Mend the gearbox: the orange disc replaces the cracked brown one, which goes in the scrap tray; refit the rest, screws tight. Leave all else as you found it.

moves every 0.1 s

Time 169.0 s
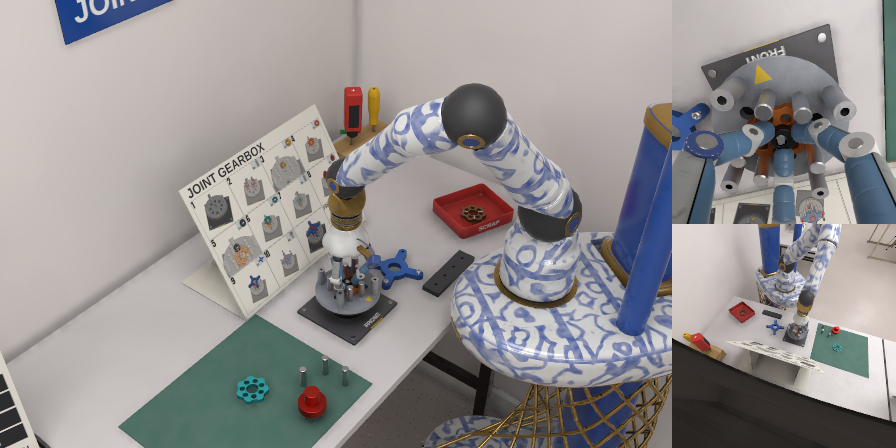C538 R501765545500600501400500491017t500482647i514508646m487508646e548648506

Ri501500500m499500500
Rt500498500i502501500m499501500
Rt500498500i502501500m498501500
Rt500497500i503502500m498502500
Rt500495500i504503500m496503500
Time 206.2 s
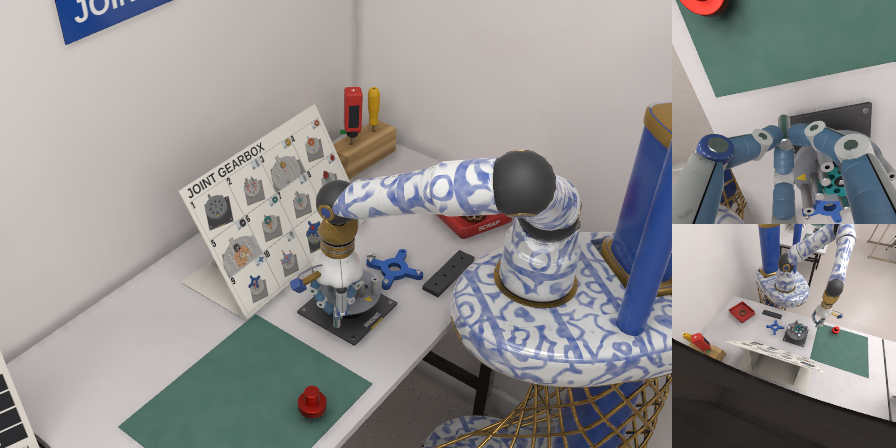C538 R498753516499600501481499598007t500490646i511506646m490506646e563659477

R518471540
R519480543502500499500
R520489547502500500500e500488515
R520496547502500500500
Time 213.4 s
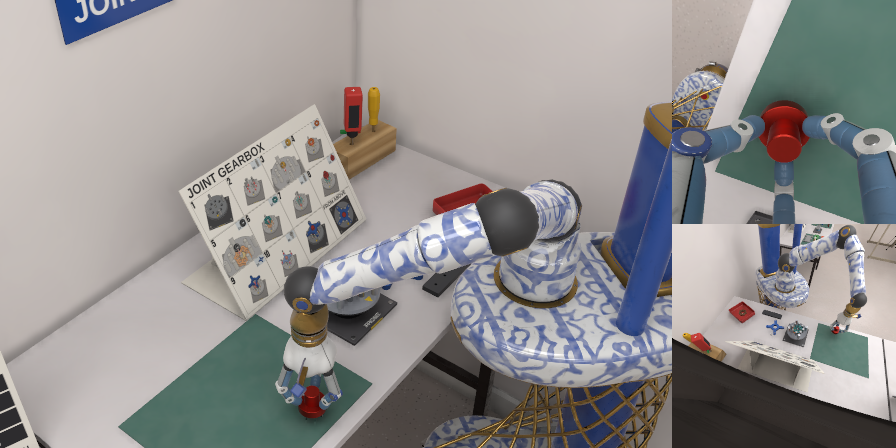C538 R486772477500600500423500564038t500473647i523513647m477514647e557671471

hold
Rt500506500i496498500
Rt500506500i495498500m505497500
Rt500506500i495498500m505497500
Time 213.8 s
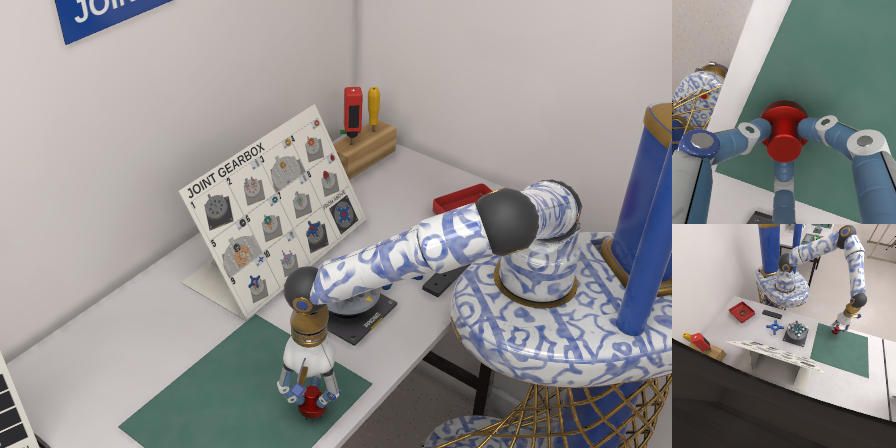C538 R486771477500600500423500564027t500479647i519511647m482511647e557671471

Rt500501499i495497500m505497500
Rt500505498i496497498m504497498
Rt500510495i490494494m510494494
Rt500515493i484491491m516491490
Rt500515493i484491491m517491490
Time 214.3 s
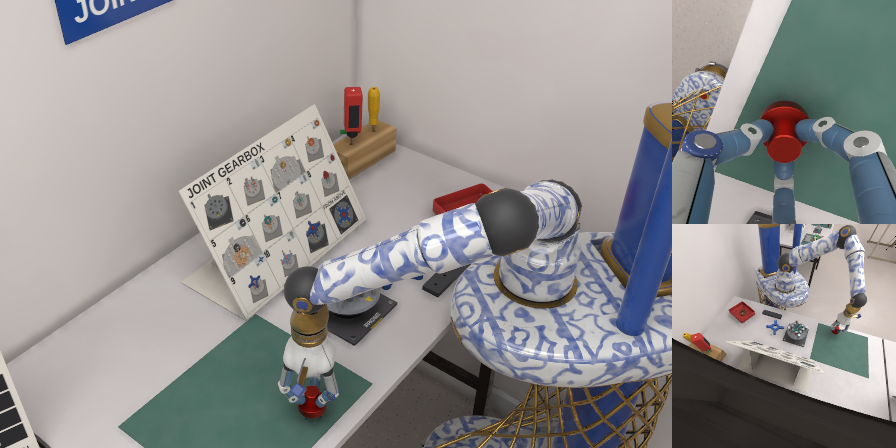C538 R486772477500600500423500564023t500481647i517510646m483510647e557671471

hold
hold
Rm515490491
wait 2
R500495500
R500491500
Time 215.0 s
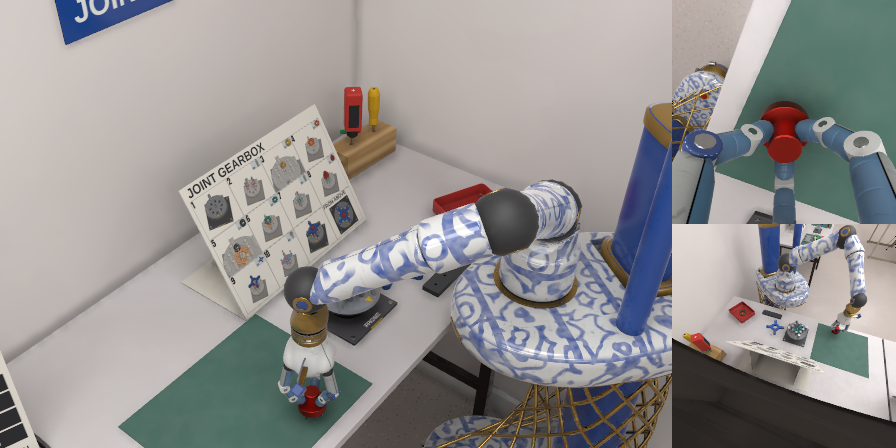C538 R486772477500600500423500564022t500481647i517510646m484510646e557670471

R500487500
R500485500
R500490500
hold
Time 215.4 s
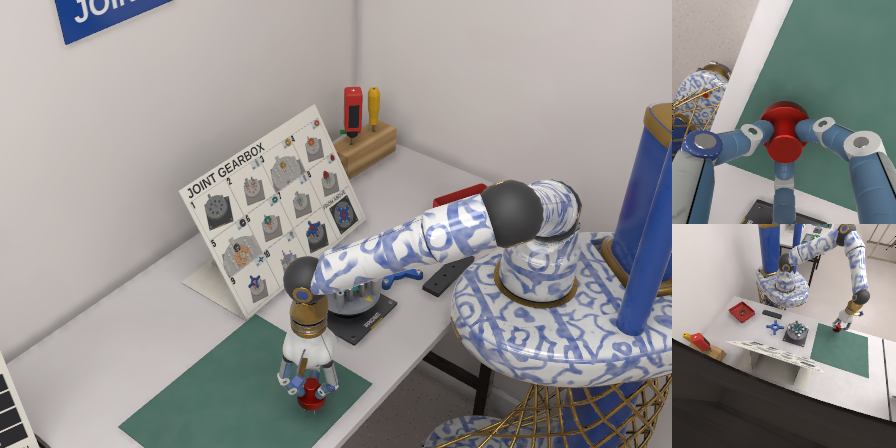C538 R486766477500600500423500564022t500481647i517510646m484510646e559668472

hold
R502494510e503496502
R505488522e504489506
R509482535e505481512
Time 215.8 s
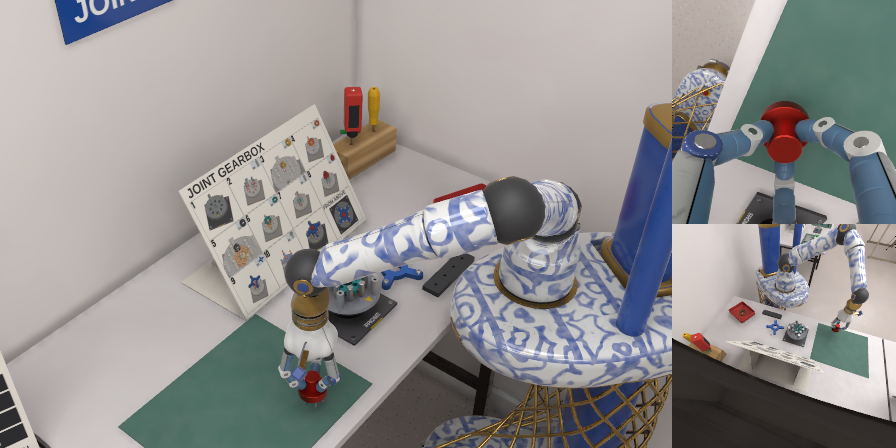C538 R487764482500600500423500564022t500481647i517510646m484510646e559666473

R510479543e505477517
R512476548500500500500e505475520
R512475549e505476521
R512475550e505478522
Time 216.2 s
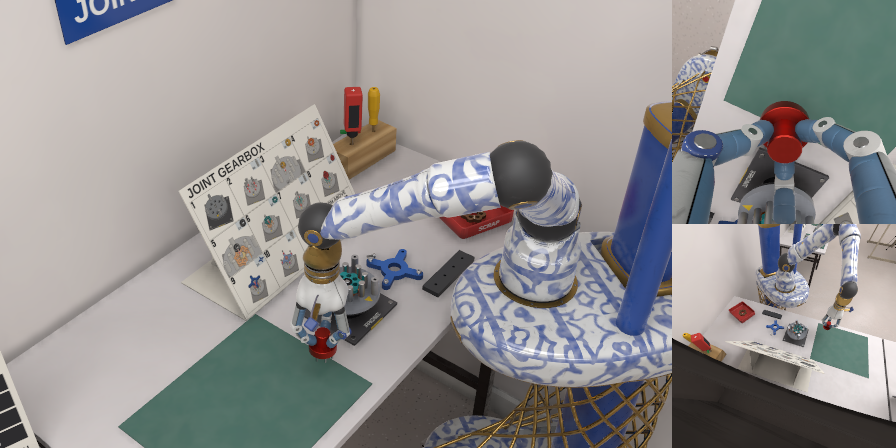C538 R491755500499600499423500564022t500481647i517510646m484510646e562655481

R512477550e504480522
R512478552e503482523
R513481552e501484523
R513488553e497487522
